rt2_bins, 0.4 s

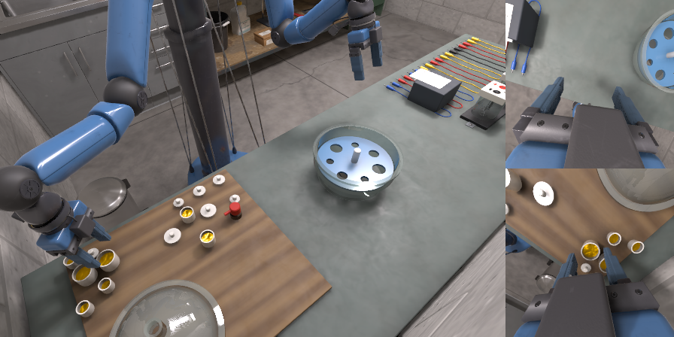R 385 -657 87, 12 12 -99, 67 -74 0, 52. L 509 209 184, 39 0 -92, 0 -100 0, 94. Base. Camera 850 -601 663, -49 44 -75, 71 70 -5

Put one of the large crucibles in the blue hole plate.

0 128 127 121 128 128 128 115 128 128 128 128 128 128 0 128 128 128
